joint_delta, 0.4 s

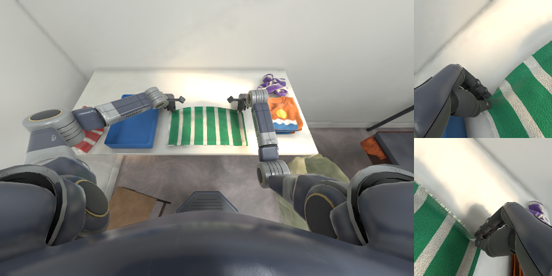R joints 7 30 -13 71 3 -63 5, 618 -191 39, 0 -1 -100, 100 0 0, 0, tips 15 39 125, 21 52 126, 4 50 125, -12 47 121, -28 49 109. L joints 39 71 -106 72 43 -44 57, 615 195 41, 0 0 -100, -100 0 0, 1, tips 15 -38 126, 22 -53 127, 4 -53 127, -13 -47 122, -28 -49 109. Torso joints 624. Base. Head 0 62. Camera 99 0 666, 47 0 -88, 0 -100 0

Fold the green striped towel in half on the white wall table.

R496518502458508511499501t502519493i499487495m500496498r500500500l500501500 L500500500500500500500499t502477492i499512495m501509495r500500500l500500500 B500500500
